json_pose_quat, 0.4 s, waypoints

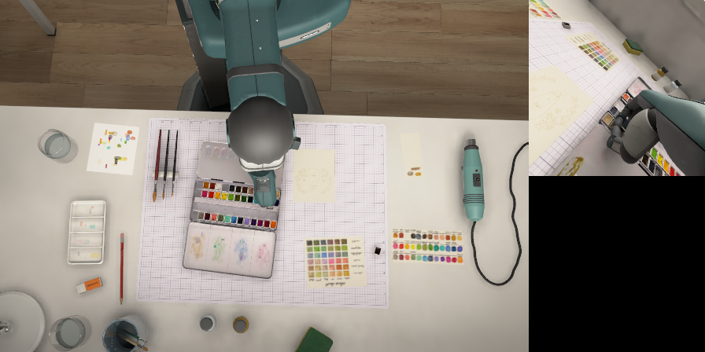R 386 -48 763, -12 9 -99, 95 -28 -14, 0, tips 18 40 107, 19 52 108, 6 43 74. Camera 573 -121 2021, -18 6 -98, 29 96 0
{"arm": {"position": [0.386, -0.048, 0.763], "rotation": [0.071, -0.799, -0.596, 0.022], "gripper": 0.000, "thumb": [0.018, 0.040, 0.107], "index": [0.019, 0.052, 0.108], "middle": [0.006, 0.043, 0.074]}}

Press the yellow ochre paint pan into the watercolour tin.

{"arm": {"position": [0.385, -0.049, 0.758], "thumb": [0.018, 0.041, 0.105], "index": [0.019, 0.049, 0.106], "middle": [0.006, 0.043, 0.071]}}
